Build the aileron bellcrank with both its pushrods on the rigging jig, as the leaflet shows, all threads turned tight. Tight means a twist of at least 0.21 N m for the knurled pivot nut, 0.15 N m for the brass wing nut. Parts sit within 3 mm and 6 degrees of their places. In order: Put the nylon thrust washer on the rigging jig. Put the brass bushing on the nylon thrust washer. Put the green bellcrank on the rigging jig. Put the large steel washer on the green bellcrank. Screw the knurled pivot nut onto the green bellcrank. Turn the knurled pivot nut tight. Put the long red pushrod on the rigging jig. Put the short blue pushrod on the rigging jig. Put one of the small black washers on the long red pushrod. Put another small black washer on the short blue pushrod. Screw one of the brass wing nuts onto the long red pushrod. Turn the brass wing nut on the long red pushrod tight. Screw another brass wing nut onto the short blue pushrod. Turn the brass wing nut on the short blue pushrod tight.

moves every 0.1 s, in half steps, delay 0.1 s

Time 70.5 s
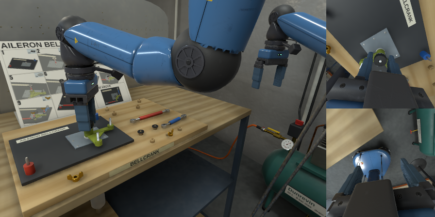C521 R596542429500600500594500535094e627506359 L449556372500600500495500600037e514504325

hold
L500498500
hold
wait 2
L500498500500546500500
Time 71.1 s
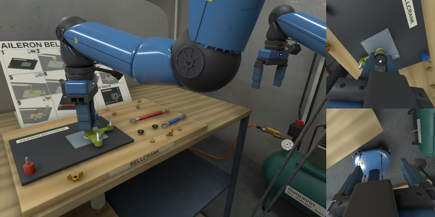C521 R596542429500600500594500535094e627506359 L449556372500600500494500600029e514504325

L500498500500592500500
L500498500500608500500
L500498500500608500500
L500498500500608500500
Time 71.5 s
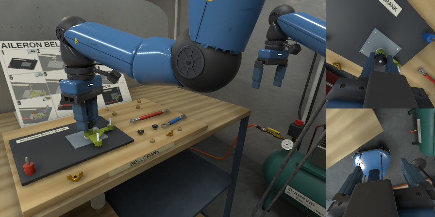C521 R596542429500600500594500535094e627506359 L449557372500600500548500588029e514504325

L500498500500610500500
L500498500500610500500
L500498500500608500500
L501498502500608500500
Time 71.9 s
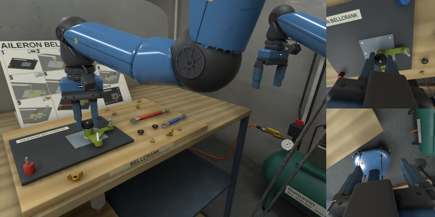C521 R596542429500600500594500535094e627506359 L449557372500600500597500524029e514504325

L501498502500610500500
L500498500500610500500
L500498500500610500500
L500498500500610500500
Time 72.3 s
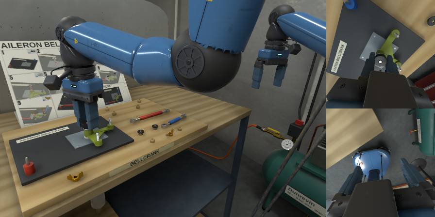C521 R596542429500600500594500535094e627506359 L449557372500600500583500444029e514504325

L500500500500612500500
L500500500500612500500
L500500500500602500500
L500500500500564500500
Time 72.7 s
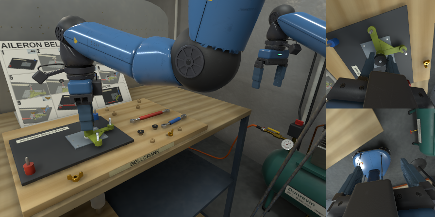C521 R596542429500600500594500535094e627506359 L449556372500600500514500401030e514504325

hold
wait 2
L500500500500502500510
L500500500500502500509
hold
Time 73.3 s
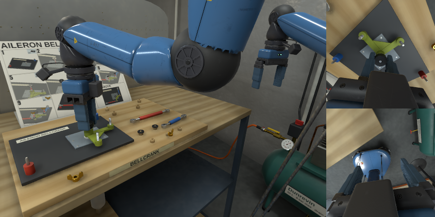C521 R596542429500600500594500535094e627506359 L449556372500600500487500401028e514504325

hold
hold
hold
L500492500
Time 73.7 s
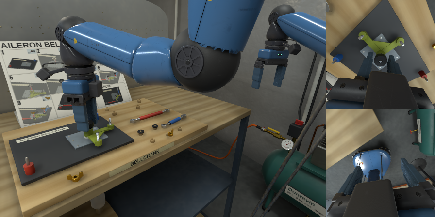C521 R596542429500600500594500535094e627506359 L449557372500600500486500401037e514504325

L502482499
L507470505500498500500
L515460517500490500500
L534464536500478500487
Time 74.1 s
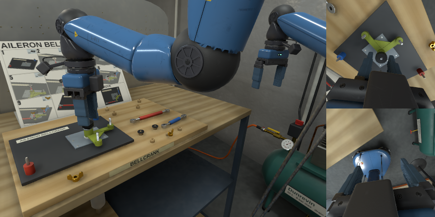C521 R596542429500600500594500535094e627506359 L450552373500600500488500401037e514504325

L557482559500466500500
L569498570500458500500
L571508574500456500500
L571514574500456500500
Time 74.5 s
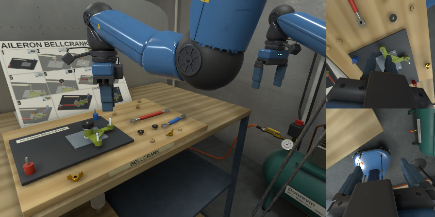C521 R596542429500600500594500535094e627506359 L463548386500600500515500401024e516504327

L571516574502456499500
L569516575502456499500
L568514573502456499500
L561512563502462499500
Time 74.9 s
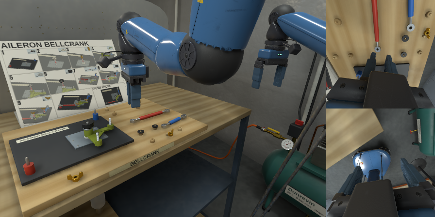C521 R596542429500600500594500535094e627506359 L479552403500600500547500412024e518503333

L547510548500472500500
L531506529500482500500
L513502512502492499500
hold
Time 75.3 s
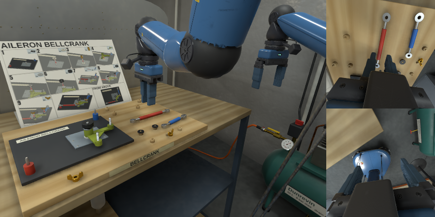C521 R596542429500600500594500535094e627506359 L488554412499600500562500422024e519502338

hold
hold
L499526503
L500552504
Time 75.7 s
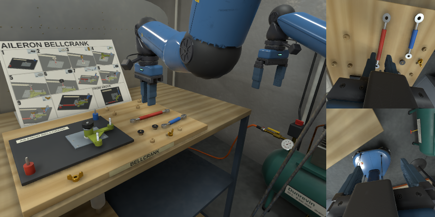C521 R596542429500600500594500535094e627506359 L487555412500600500563501422024e519502338

L501558502
L500548500
L500528500
L500510500
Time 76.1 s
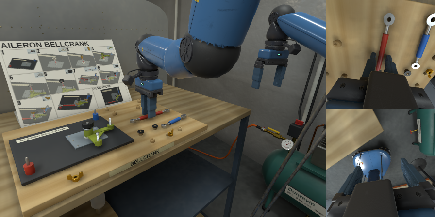C521 R596542429500600500594500535094e627506359 L488566412500600500563500422024e519502338

L500502500
hold
hold
L500500500500500500476
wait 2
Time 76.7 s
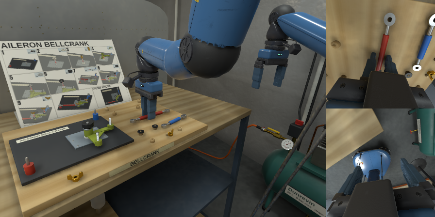C521 R596542429500600500594500535094e627506359 L488567412500600500563500422024e519502339

hold
hold
hold
hold
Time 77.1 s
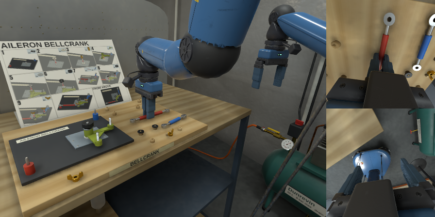C521 R596542429500600500594500535094e627506359 L488567412500600500563500422011e518502339

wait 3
L500484500
L499466498
L497452495500494500500
L494444488499482498500
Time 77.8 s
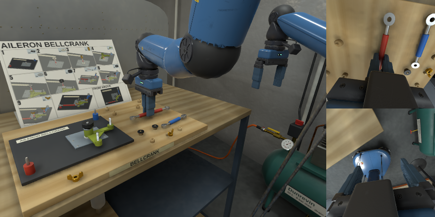C521 R596542429500600500594500535094e627506359 L487564412500600500563501422011e519502338

L483442466499454498500
L470450446500426500500
L465466435500410500500
L463482431500404500500
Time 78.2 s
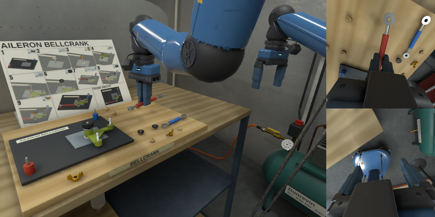C521 R596542429500600500594500535094e627506359 L484552405500600501585500448011e519503334

L463496431497404499500
L464502433497404499500
L462502434500402500500
L461502432500402500500
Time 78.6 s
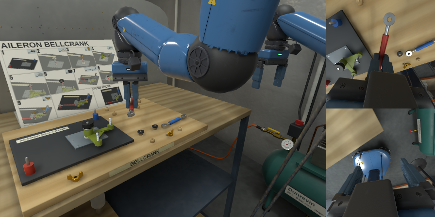C521 R596542429500600500594500535094e627506359 L475550390500600500598500519011e521505326

L463502431498404501500
L463502431498404501500
L464502433500404500500
L464502433500402500500
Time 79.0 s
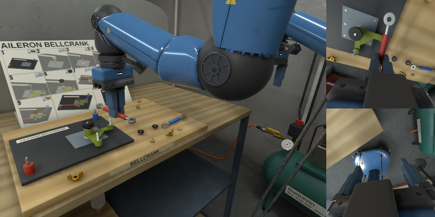C521 R596542429500600500594500535094e627506359 L467550375500600500559500581011e523506320

L464502433498402501500
L461502432498404501500
L462502434498406501500
L466502437500410500500
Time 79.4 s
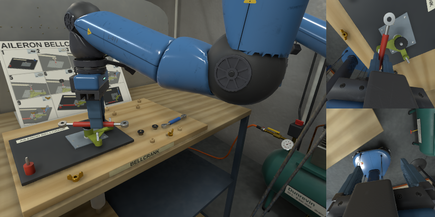C521 R596542429500600500594500535094e627506359 L459551360500600500487500599011e525506317

L472502449500426500500
L480502465498448501500
L491500482498474501500
hold
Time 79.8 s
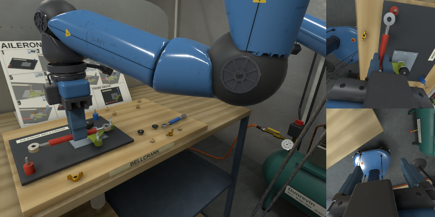C521 R596542429500600500594500535094e627506359 L452551348500600500436500577011e524506316

hold
L500500500500500500500
hold
L495502503496500497500
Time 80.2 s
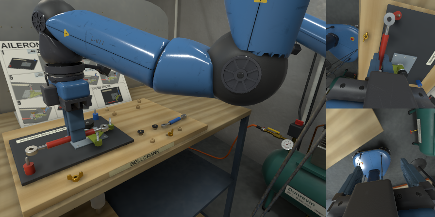C521 R596542429500600500594500535094e627506359 L452551348500600500434500575011e524506316

L483506506489500492500
L478506509485500488500
L478506509486500485500
L483506506490500489500
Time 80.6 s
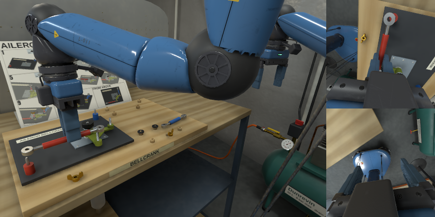C521 R596542429500600500594500535094e627506358 L449553349507599492434511574011e518505319

L493504504
L500504500
L502504499
L502504499
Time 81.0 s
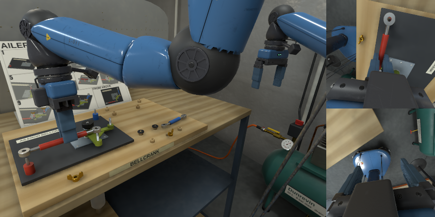C521 R596542429500600500594500535094e627506359 L447554350510599489434515574011e513504322

L500506500
L500506500
hold
L500500500
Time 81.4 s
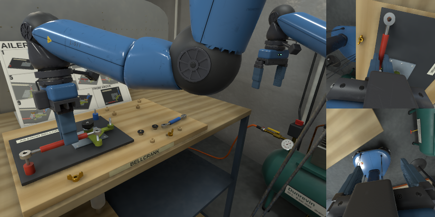C521 R596542429500600500594500535094e627506358 L447555350510599489434515574011e513504322

hold
hold
hold
L500500500
L500502500
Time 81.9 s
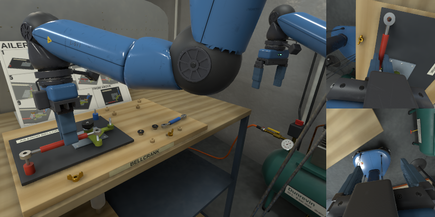C521 R596542429500600500594500535094e627506359 L447555350510599489434515574011e513504322

L502504499
L502504499
L500506500
hold
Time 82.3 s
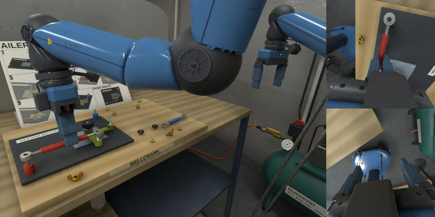C521 R596542429500600500594500535094e627506359 L447556350510599489434515574011e513504322

hold
hold
L502510499
L502520499
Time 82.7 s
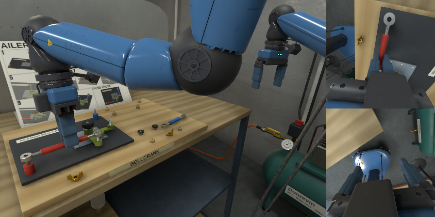C521 R596542429500600500594500535094e627506359 L447557350510599489434515574011e513504322

L500516500
L500506500
L500502500
hold
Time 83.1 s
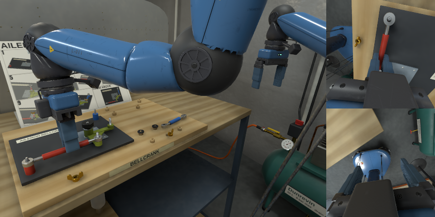C521 R596542429500600500594500535094e627506359 L447560350510599489434515574011e513504322

hold
L500500500500500500510
hold
hold
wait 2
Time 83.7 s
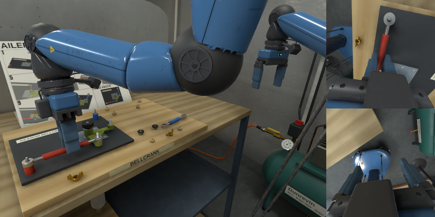C521 R596542429500600500594500535094e627506359 L447560350510599489434515574021e513504322

hold
L500494500
L500482500
L501470502504500503500
L500464504512500510500
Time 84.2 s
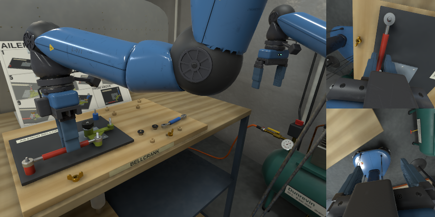C521 R596542429500600500594500535094e627506359 L447558350510599489434515574021e513504322

L515466517516498514500
L541474537514498513500
L562484556509498509500
L574496561504496503500
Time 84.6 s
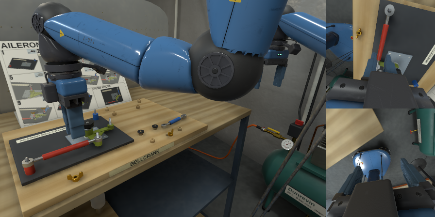C521 R596542429500600500594500535094e627506359 L451551354501600498433502574021e520506318

L577504564502494499500
L577508564
L577508564500496500500
L577506564500494500500
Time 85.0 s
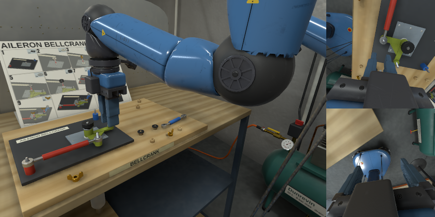C521 R596542429500600500594500535094e627506359 L468552368500600500431500572021e527506316

L579506563502494499500
L578508561501496497500
L577508564499496498500
L578506566500494500500
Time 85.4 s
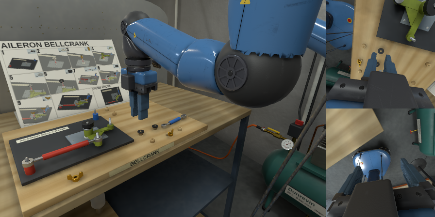C521 R596542429500600500594500535094e627506359 L485553382500600500428500569021e528506315

L577506564502494499500
L576506562501496497500
L567504556501496497500
L551504543
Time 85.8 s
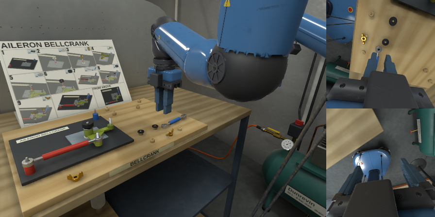C521 R596542429500600500594500535094e627506359 L502554397500600500425500567021e527506321

L532502528
L515500512
hold
hold
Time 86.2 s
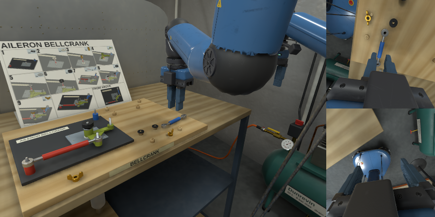C521 R596542429500600500594500535094e627506359 L510555403500600500425500566021e526505325

hold
L499526498
L497550499500502500500
L497552499
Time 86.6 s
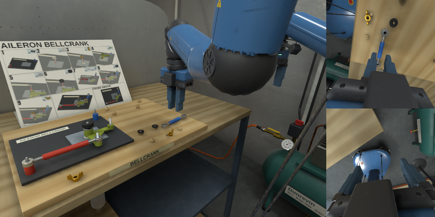C521 R596542429500600500594500535094e627506359 L510557403500600500425500566021e526505325

L500544500
L500528500
L500512500
hold
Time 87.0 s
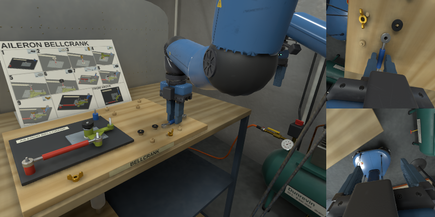C521 R596542429500600500594500535094e627506359 L510567403500600500425500566021e526505325

hold
L499500498500502500479
hold
L500498500
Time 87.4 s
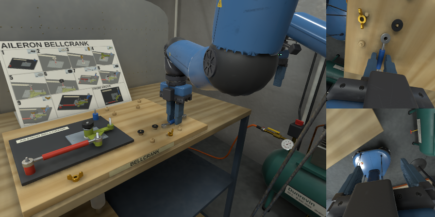C521 R596542429500600500594500535094e627506359 L510567403500600500426500567021e526505325

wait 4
L500500500
hold
hold
L500484500
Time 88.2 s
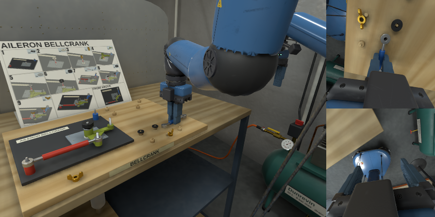C521 R596542429500600500594500535094e627506359 L510567403500600500426500567011e526505325

L499466498
L492452497500508500500
L478444496500520500500
L445446494500548500500
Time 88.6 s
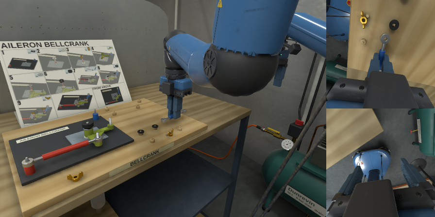C521 R596542429500600500594500535094e627506359 L509561403500600500428500569011e526505325

L417458491498574501500
L404476488498586501500
L402492487501590502500
L402498487501590502500
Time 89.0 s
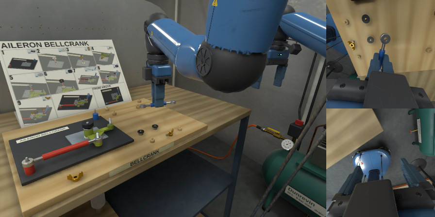C521 R596542429500600500594500535094e627506359 L493552401501600500469500595011e523505328

L402498487499590503500
L402498487498590501500
L402500487500592500500
L414500490501580502500
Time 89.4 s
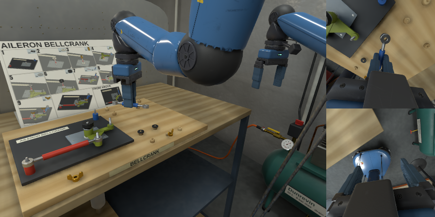C521 R596542429500600500594500535094e627506359 L471551398501600500537500593011e516503333

L437500491501558502500
L463500494499534503500
L487498497499514503500
hold
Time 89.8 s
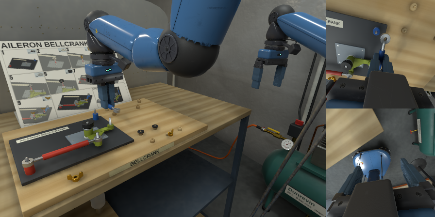C521 R596542429500600500594500535094e627506359 L456552396500600500574500567011e509501336

hold
L500500500501500497500
L493504495509500491500
L485508488514498484500
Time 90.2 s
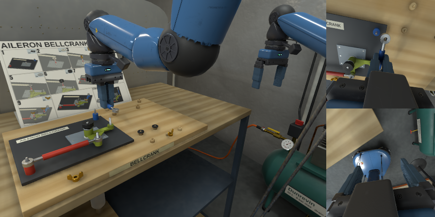C521 R596542429500600500594500535094e627506359 L456551396500600500575500566011e509501336

L484510486515498481500
L486508487514498484500
L494504492509500491500
L499502498
